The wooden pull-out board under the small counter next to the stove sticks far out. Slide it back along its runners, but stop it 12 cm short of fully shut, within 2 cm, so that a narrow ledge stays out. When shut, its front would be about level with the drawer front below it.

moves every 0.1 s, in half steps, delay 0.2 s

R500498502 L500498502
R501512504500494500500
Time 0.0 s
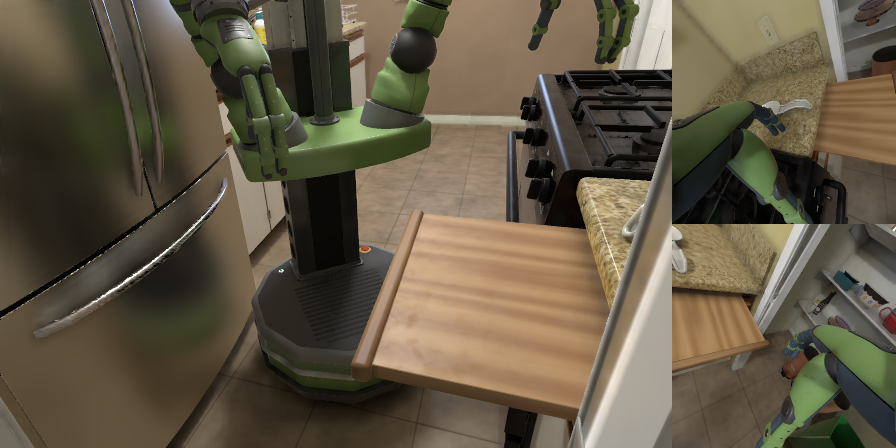C529 R475543380500600500533500406118t515472641i523610644m506610644e416454479 L586527422500600500467500594118t515527641i523390644m506390644e583451541

R503534508500484500500
R506562511500472500500
R510578512500464500500
R510588512500458500500
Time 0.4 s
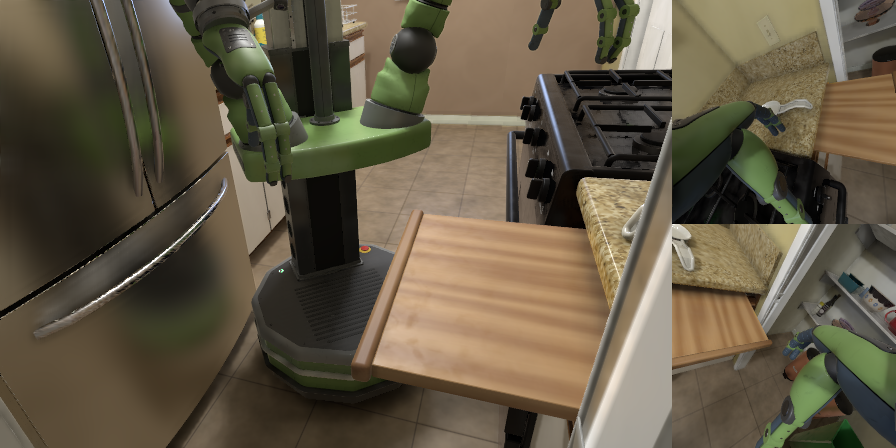C529 R475547381500600500539500408118t515472641i523610644m506610644e416455478 L586527422500600500467500594118t515527641i523390644m506390644e583451541

R512592514500456500500
R512592514500458498500
R514590514500458498500
R516590512500458498500
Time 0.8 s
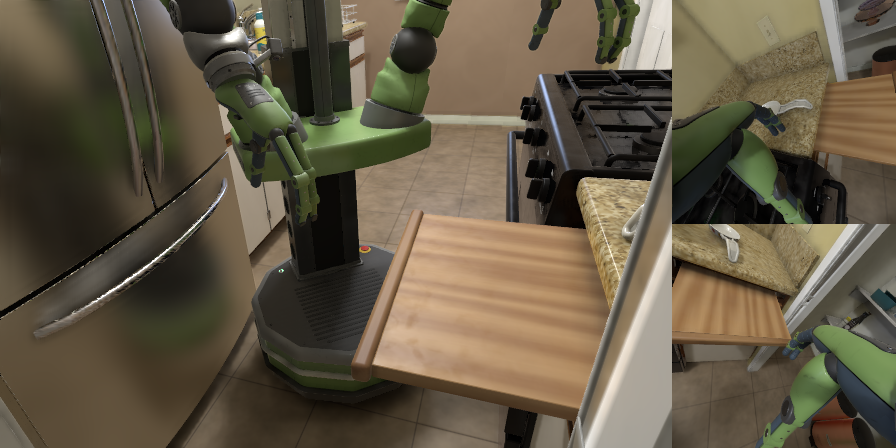C529 R477562383499600500559501419118t515472641i523610644m506610644e413459470 L586527422500600500467500594118t515527641i523390644m506390644e583451541

R518590511500456500500
R524590510500456500500
R530586507500458500500
R537576504500460498500
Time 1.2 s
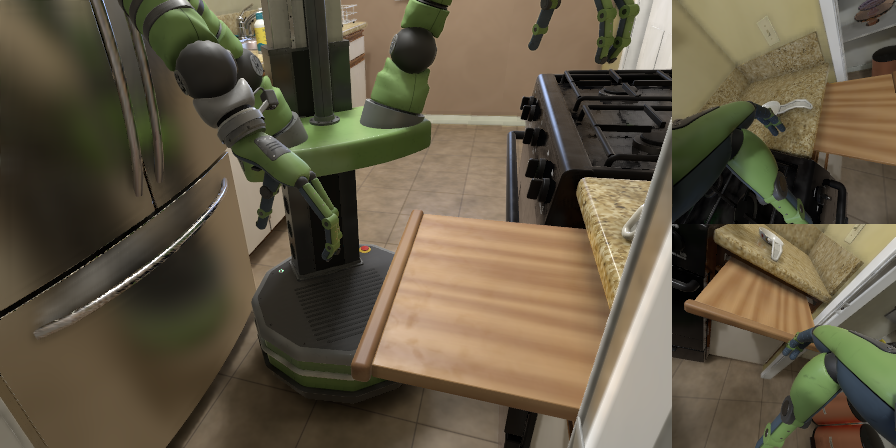C529 R480581385500600500581500441118t515472641i523610644m506610644e406470458 L586527422500600500467500594118t515527641i523390644m506390644e583451541

R542560499500464498500
R544540495500474498500
R541520491500484500500
R539506491
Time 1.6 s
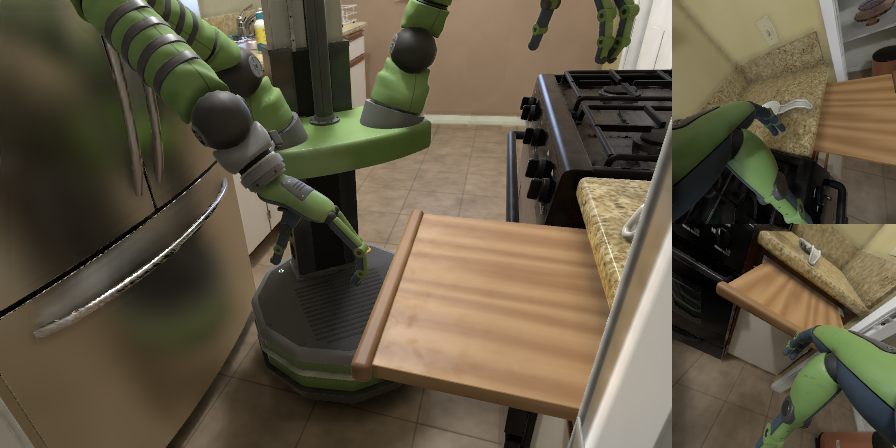C529 R487595385500600500593500463118t515472641i523610644m506610644e402486445 L586527422500600500467500594118t515527641i523390644m506390644e583451541

R537498490
R542498487
R554498483
R565498479
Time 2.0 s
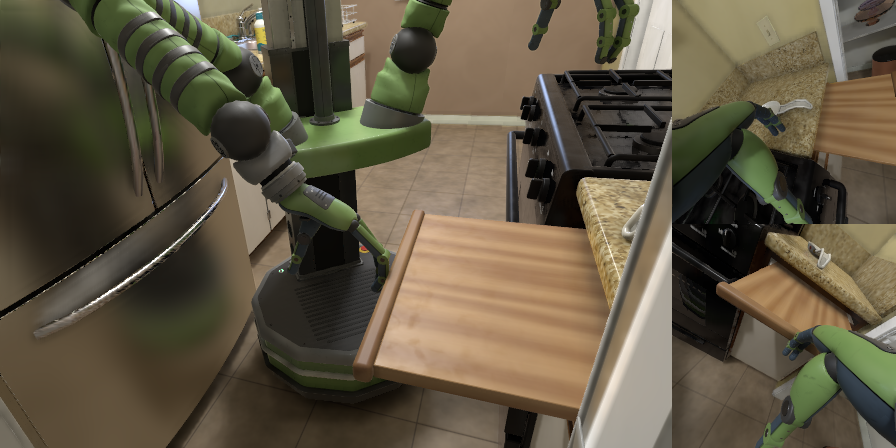C529 R493597383500600500595500468118t515472641i523610644m506609644e406491440 L586527422500600500467500594118t515527641i523390644m506390644e583451541

R569498478m499503499
R571498478m499504499
R571496478e557520474
R571496478m500504499
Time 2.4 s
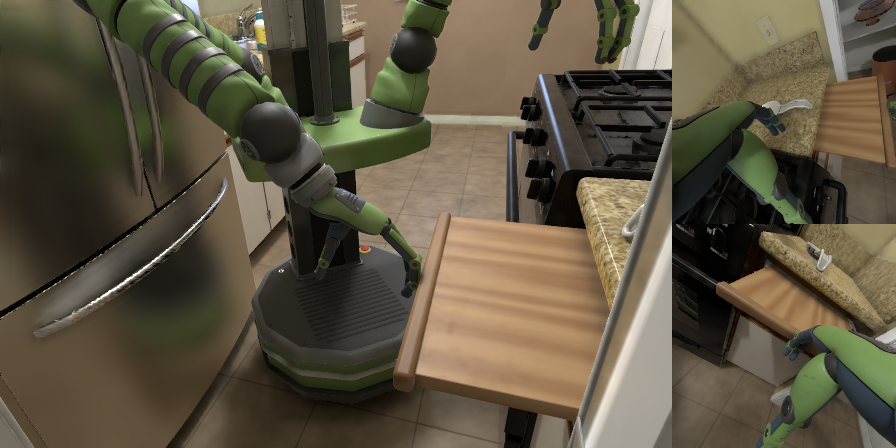C529 R506597379500600501595500468118t515472641i523610644m506609644e414493436 L586527422500600500467500594118t515527641i523390644m506390644e583451541

R569496478m500504499
R567496479
R564496481m500504499
R554496483
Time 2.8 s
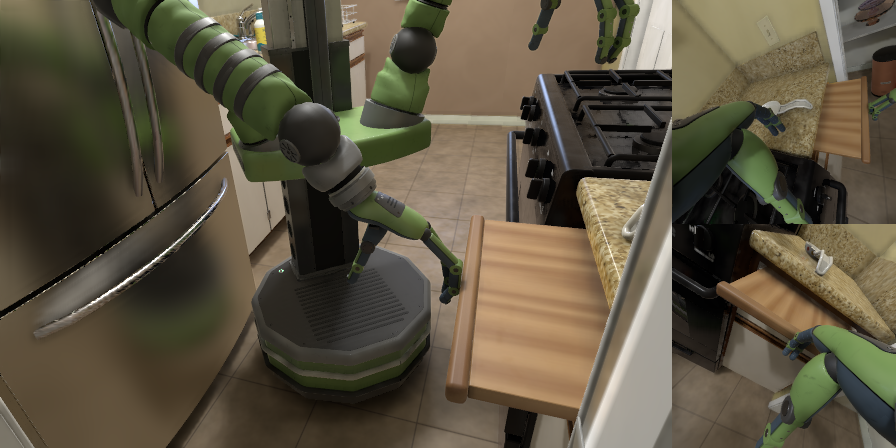C529 R517597375500600501595500468118t515472641i523610644m506610644e424497431 L586527422500600500467500594118t515527641i523390644m506390644e583451541

R541496489
R525496494m500504500
hold
R504496499
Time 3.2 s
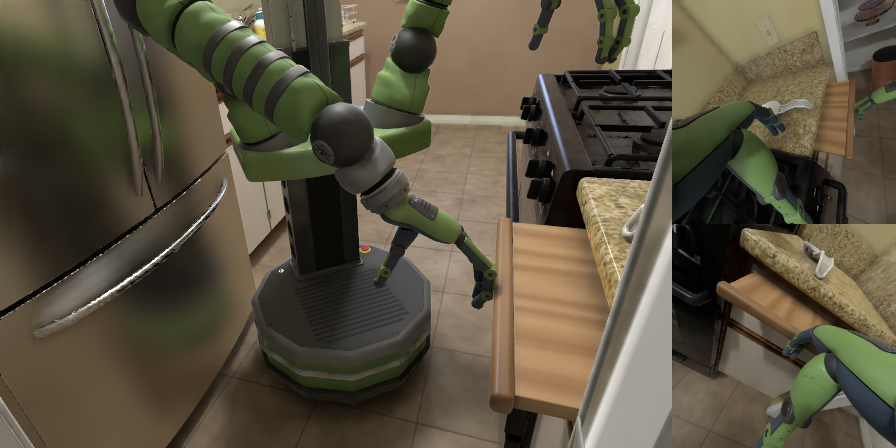C529 R527597372500600501595500468118t515472641i523610644m506610643e433500429 L586527422500600500467500594118t515527641i523390644m506390644e583451541

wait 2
R496496503m500503499
R479492510m500502499
R458482515
R437462523m500499500
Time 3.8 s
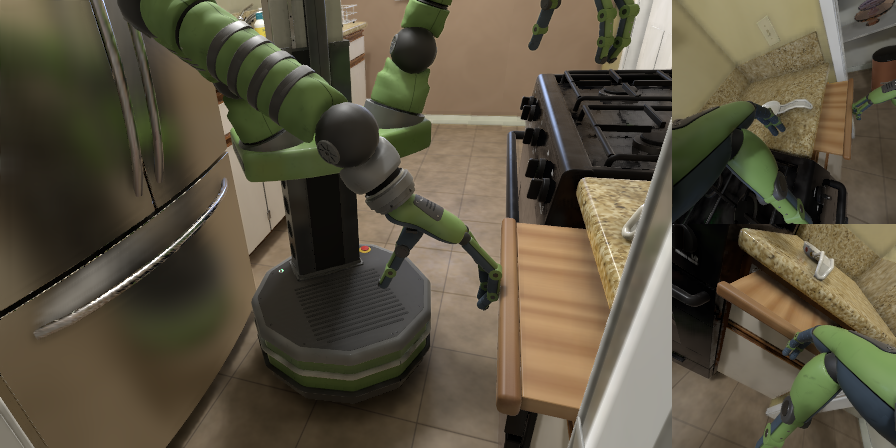C529 R528597371500600501595500468118t515472641i523610644m506611644e434500428 L586527422500600500467500594118t515527641i523390644m506390644e583451541

R427440526m500498500
R427422526
R437414523
R454422518
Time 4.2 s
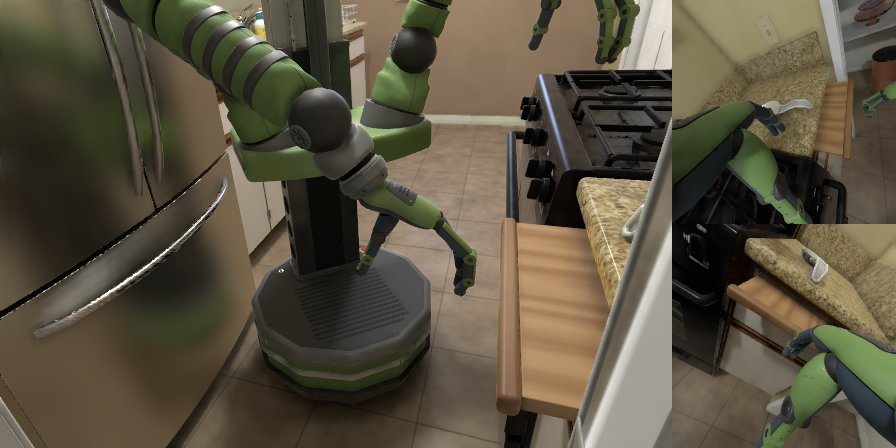C529 R520592374500600500595500467118t515472641i523610644m506613643e425494433 L586527422500600500467500594118t515527641i523390644m506390644e583451541

R467440511
R483466507
hold
R501496504
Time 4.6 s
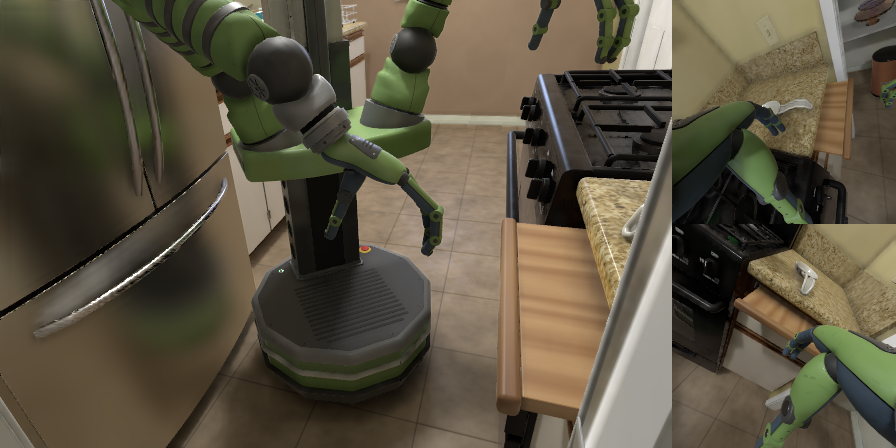C529 R509577378500600500595500468118t515472641i523610644m506611643e416485440 L586527422500600500467500594118t515527641i523390644m506390644e583451541

hold
hold
hold
hold
hold
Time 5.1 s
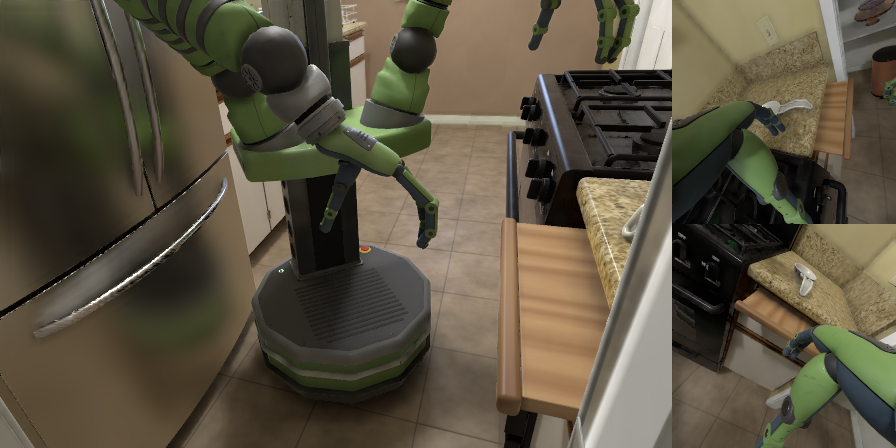C529 R508575378500600500595500467118t515472641i523610644m506611643e416485441 L586527422500600500467500594118t515527641i523390644m506390644e583451541

R500496502
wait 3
R498498502
hold
hold
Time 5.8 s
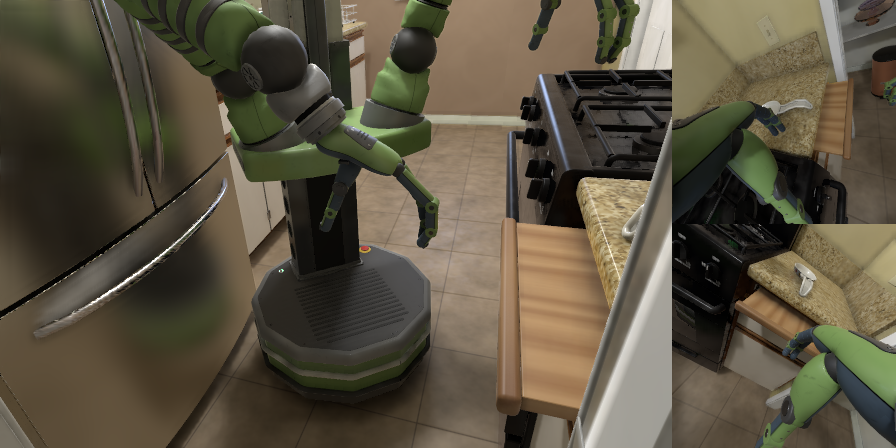C529 R508575378500600500595500468118t515472641i523610644m506611643e416485441 L586527422500600500467500594118t515527641i523390644m506390644e583451541

hold
hold
hold
hold
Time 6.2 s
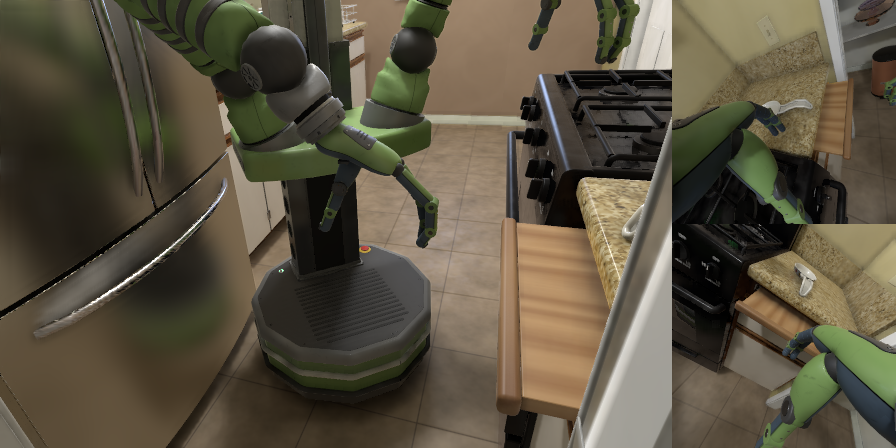C529 R508575378500600500595500468118t515472641i523610644m506611643e415485441 L586527422500600500467500594118t515527641i523390644m506390644e583451541

hold
hold
hold
hold
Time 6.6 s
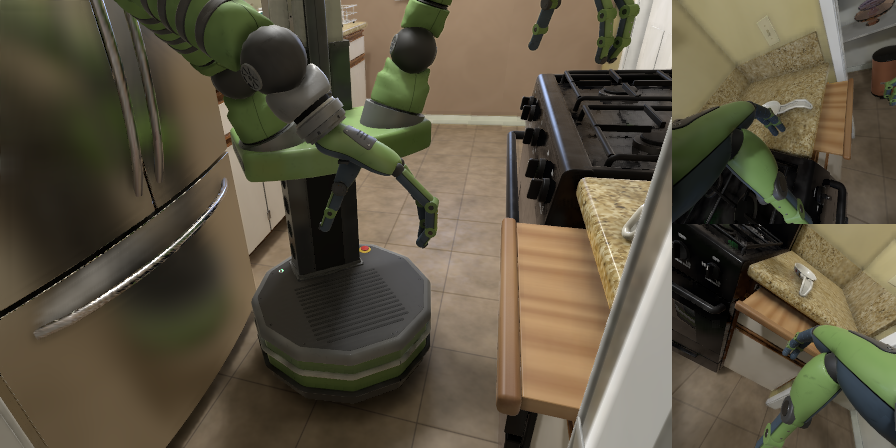C529 R508575378500600500595500468118t515472641i523610644m506611643e415485441 L586527422500600500467500594118t515527641i523390644m506390644e583451541

done
